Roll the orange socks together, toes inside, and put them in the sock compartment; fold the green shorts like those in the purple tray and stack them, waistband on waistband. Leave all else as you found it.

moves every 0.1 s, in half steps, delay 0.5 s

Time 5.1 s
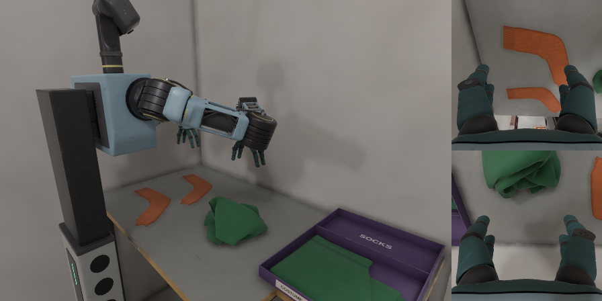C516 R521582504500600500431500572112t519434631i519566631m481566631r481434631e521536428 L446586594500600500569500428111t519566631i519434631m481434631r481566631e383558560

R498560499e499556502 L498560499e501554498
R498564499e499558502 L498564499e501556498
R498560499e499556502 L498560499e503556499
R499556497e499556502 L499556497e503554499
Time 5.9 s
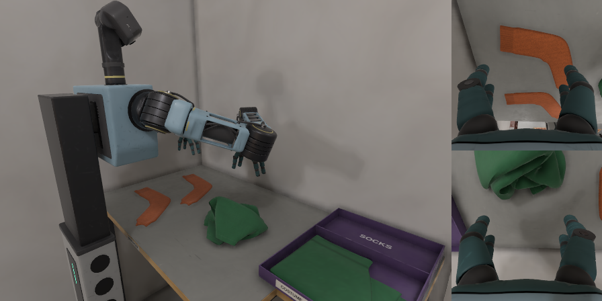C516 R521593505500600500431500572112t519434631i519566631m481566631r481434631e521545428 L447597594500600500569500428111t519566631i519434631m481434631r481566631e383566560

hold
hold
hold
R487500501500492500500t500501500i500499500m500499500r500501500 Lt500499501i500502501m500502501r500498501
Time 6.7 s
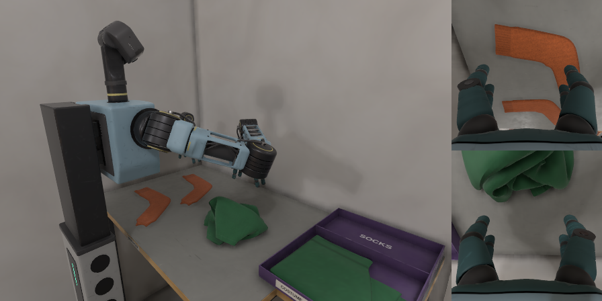C516 R521604505500600500431500572112t519434631i519566631m481566631r481434631e521558428 L447607594500600500569500428111t519566631i519434631m481434631r481566631e383579561

R460502514500470500500t500506501i500490502m500490502r500510502 L497502503t500494501i500509502m500509502r500491502e493486512
R460502514500468500500t500500499i500502498m500502498r500498498 L499502504500504500500t500500499i500498498m500498498r500502498e493486512
R458502513500468500500t500506501i500491501m500491501r500509501 L499502504t500494501i500510501m500510501r500490501e494486510
R457504515500466500500t500500499i500502498m500502498r500498498 L499504504t500500499i500498498m500498498r500502498e494486510
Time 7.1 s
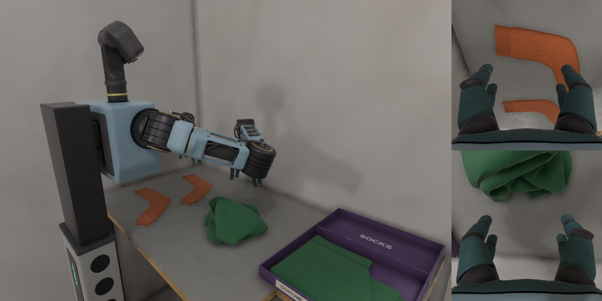C516 R518604506500600500424500565107t519438632i519562632m481562632r481438632e521558429 L447607595500600500569500427106t519562632i519439633m481439633r481561632e383578561

R455504516502464501500t500505501i500494501m500494501r500506501 L499506504501502498500t500494501i500509501m500509501r500491501e494486510
R454504518502464501500t500515501i500478501m500478501r500522501 L499506504t500500499i500497498m500497498r500503498e494488509
R452506517500462500500t500501498i500500498m500500498r500500498 L498506506500504500500t500494501i500509501m500509501r500491501e497490507
R451506519500462500500t500497498i500506498m500506498r500494498 L497508507t500500498i500498498m500498498r500502498e500492506
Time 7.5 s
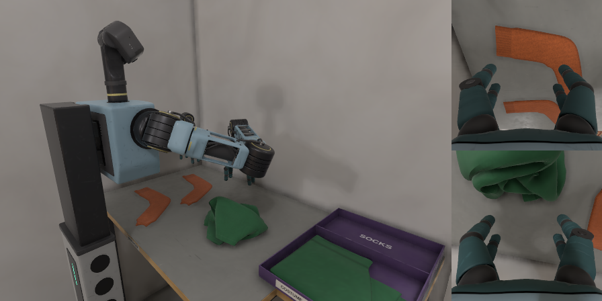C516 R511604508500600500414500551098t519442632i519556633m481556633r481444633e520558432 L447608595500600500568500426098t519558632i519444633m481444633r481556633e381576563

R449508520500460500500t500502499i500497499m500497499r500503499 L497510507500504500500t500496500i500508500m500508500r500492500
R449510520500458500500t500499500i500504499m500504499r500496499 L499512508t500485500i500523499m500523499r500477499
R446510522500456500500t500507500i500491500m500491500r500509500 L499512508501504498500t500499500i500501500m500501500r500499500
R446512522500456500500t500500499i500502498m500502498r500498498 L499512508t500492499i500510499m500510499r500490499
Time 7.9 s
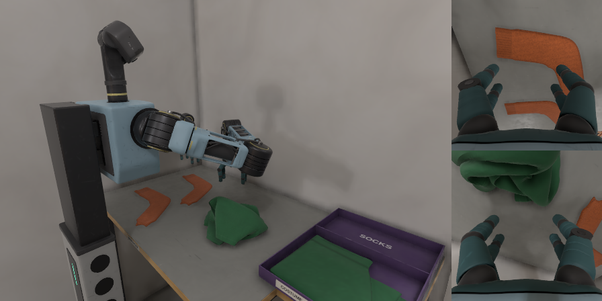C516 R504605511500600500406500533075t519452633i519544634m481544634r481456634e519559436 L447609596500600500567500425090t519554632i519448632m481448632r481552632e380574565

R445512523502456501500t500508500i500490500m500490500r500510500 L496514509500504500500t500503499i500491499m500491499r500509499
R445514523502456501500t500501500i500501499m500501499r500499499 L496516509
R445514523500454500500t500508500i500489500m500489500r500511500 L497518512500504500500t500501499i500495499m500495499r500505499
R445516523500454500500t500500499i500501499m500501499r500499499 L498518510
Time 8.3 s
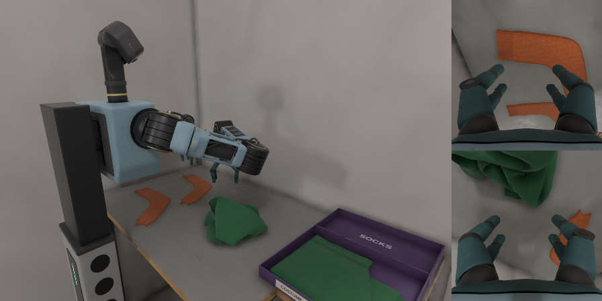C516 R496606515500600500401500510081t519450632i519548632m481548632r481452632e518560441 L447611598500600500565500424066t519544632i519461633m481461633r481539632e379573565

R445518523500454500500t500507499i500490499m500490499r500510499 L497518512t500496500i500503500m500503500r500497500
R447518524502456501500t500500499i500502500m500502500r500498500 L498518510502504501500t500492500i500511499m500511499r500489499
R447518524502456501500t500501500i500500499m500500499r500500499 L498520510t500495500i500504500m500504500r500496500
R450518523502458501500t500500501i500502500m500502500r500498500 L498520510500504500500t500493500i500509500m500509500r500491500
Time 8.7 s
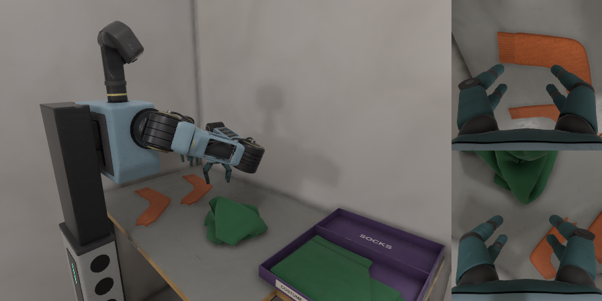C516 R487609519500600500401500485072t519455632i519543632m481543632r481457632e515561447 L446613600500600500564500423073t519546631i519456632m481456632r481544632e379573565

R452520524500458500500t500501501i500499500m500499500r500501500 L498520510t500491499i500512499m500512499r500488499
R452520522500460500500t500507500i500491500m500491500r500509500 L497520512501504498500t500499500i500501500m500501500r500499500
R452520522500460500500t500504500i500496500m500496500r500504500 L498520510t500501500i500498500m500498500r500502500
R455518521502462501500t500509499i500486498m500486498r500514498 L498520510
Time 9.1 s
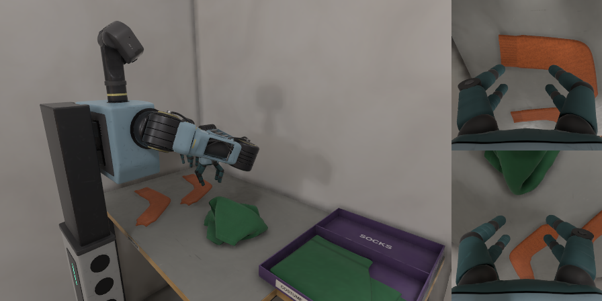C516 R478612523501600500408500460062t519460630i519538631m481538631r481462631e512561453 L446617602500600500562500422062t519540631i519461631m481461631r481539631e380573565

R458520520502462501500t500501500i500499500m500499500r500501500 L498520510502502501500t500499500i500499500m500499500r500501500
R460524519502464501500t500501500i500501500m500501500r500499500 L498522510500504500500i500501500m500501500r500499500
R462530519500466500500t500500501i500503501m500503501r500497501 L498524510t500500501i500501500m500501500r500499500
R463538517500468500500t500501500 L496528509500504500500t500495500i500509499m500509499r500491499
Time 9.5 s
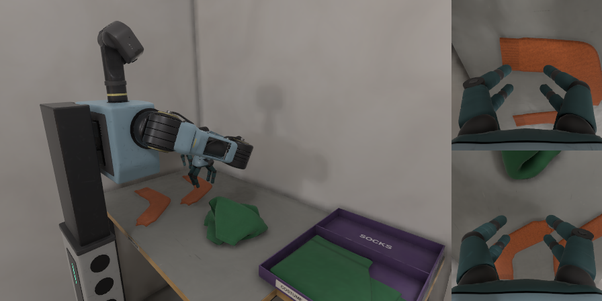C516 R470615527501600500421500439056t519463631i519536631m481536631r481464631e508562460 L446620604500600500561500420050t519534631i519468631m481468631r481532631e380574565

R465546518500468500500i500499500m500499500r500501500 L498530510t500497500i500503500m500503500r500497500
R465552516502470501500t500504499i500493499m500493499r500507499 L498534510t500492498i500512498m500512498r500488498
R467556517502470501500t500501500i500499500m500499500r500501500 L498536510502502501500t500499500i500500501m500500501r500500501
R468556515502472501500t500507499i500491498m500491498r500509498 L496538509i500499500m500499500r500501500
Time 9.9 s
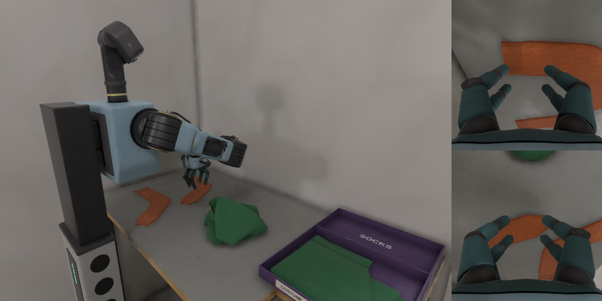C516 R463619531500600500435500424049t519466631i519532631m481532631r481468631e503563465 L446624606500600500559500419053t519535631i519465631m481465631r481535631e381574565

R470552516502474501500t500501500i500501500m500501500r500499500 L496534509503504499500t500501501i500496501m500496501r500504501
R479536509502482501500 L497524507
R488520504
L501502498500500500500
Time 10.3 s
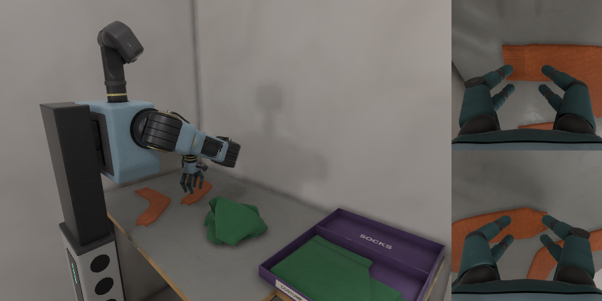C516 R457627534500600499450500413044t519469631i519530631m481530631r481470631e498564469 L445629609500600499558500419039t519529630i519473630m481473630r481527630e382574564

R499500497
hold
L499498497
hold
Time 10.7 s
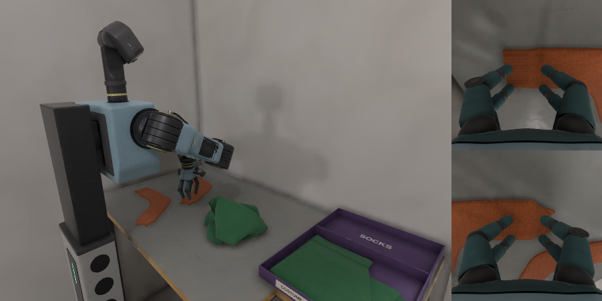C516 R453635537500600500462500407042t519471631i519529631m481529631r481471631e492567472 L445635611500600500557500418043t519530631i519470631m481470631r481530631e384575564

hold
R500498496 L498496495
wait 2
R500498496
hold
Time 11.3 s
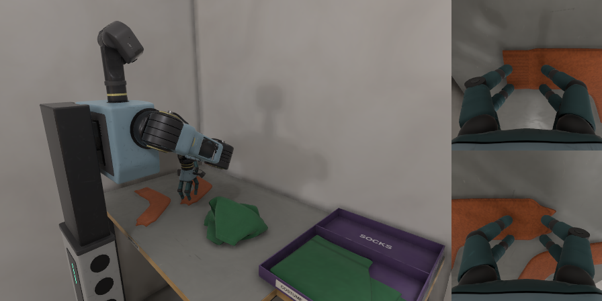C516 R453635537500600500463500407043t519471631i519530631m481530631r481470631e492567472 L445635611500600500557500418043t519530631i519470631m481470631r481530631e384575563

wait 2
R501500498 L499500497
R501506498 L499504497
R501510498 L501508498
R499512497 L501512496
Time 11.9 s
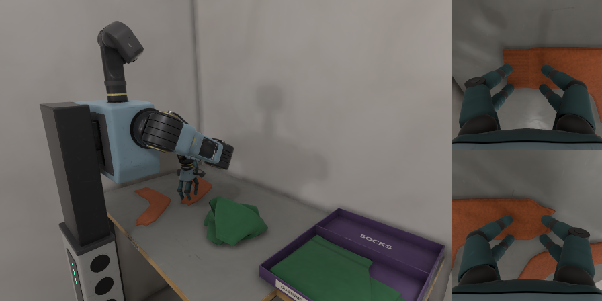C516 R453635537500600500463500407043t519471631i519530631m481530631r481470631e492567472 L445635610500600500557500418043t519530631i519470631m481470631r481530631e384575563

R501514498 L501512496
R501514498 L501512498
R501514498 L499512497
R499512497 L501512498
R499512497 L501512498
R501514496 L501510498
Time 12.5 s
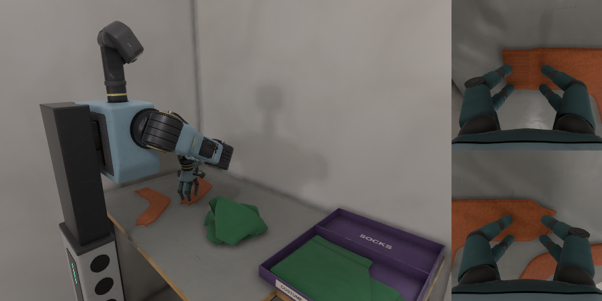C516 R453636537500600500463500407043t519471631i519530631m481530631r481470631e492568472 L445636610500600500557500418043t519530631i519470631m481470631r481530631e384575563

R501498498 L499498497
R501498498t500499501
Ri500501501 Lt500501500
Rr500500501
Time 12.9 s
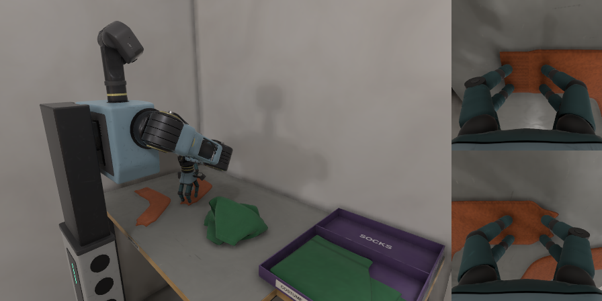C516 R453639537500600500463500407043t519471631i519530631m481530631r481470631e491569472 L445639610500600500557500418043t519530631i519470631m481470631r481530631e385576563

hold
Rt500499500
hold
L499500497
